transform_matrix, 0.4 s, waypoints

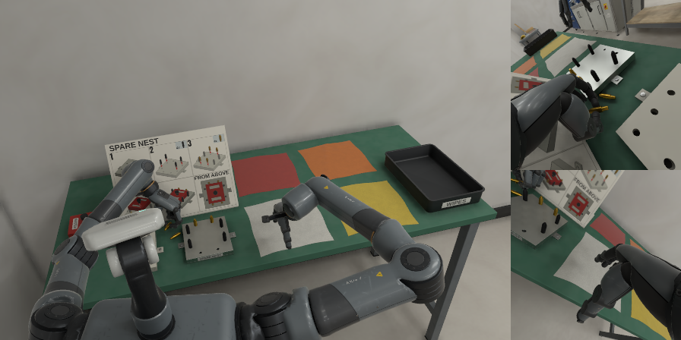R 501 -265 922, 0 0 -100, 99 17 0, 96, tips 17 -13 122, 29 106 123, 6 107 125, -18 107 121. L 642 118 838, -17 6 -98, 10 99 4, 0, tips 17 -33 107, 25 -55 109, 6 -44 65, -13 -42 58. Base. Camera -386 -205 1778, 82 1 -58, -2 -100 -6
right matrix: -0.168 0.986 -0.001 0.501 0.986 0.168 -0.003 -0.265 -0.003 -0.002 -1.000 0.922; gripper: 0.096; thumb: 0.017 -0.013 0.122; index: 0.029 0.106 0.123; middle: 0.006 0.107 0.125; ring: -0.018 0.107 0.121
left matrix: -0.980 0.105 -0.168 0.642 0.096 0.994 0.059 0.118 0.173 0.041 -0.984 0.838; gripper: 0.000; thumb: 0.017 -0.033 0.107; index: 0.025 -0.055 0.109; middle: 0.006 -0.044 0.065; ring: -0.013 -0.042 0.058
base: 0.000 0.000 0.000

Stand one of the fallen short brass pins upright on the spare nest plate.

left matrix: -0.996 0.059 -0.066 0.625 0.056 0.997 0.051 0.110 0.068 0.047 -0.997 0.905; thumb: 0.019 -0.037 0.106; index: 0.025 -0.051 0.107; middle: 0.006 -0.044 0.066; ring: -0.013 -0.041 0.059
base: 0.000 0.000 -0.001
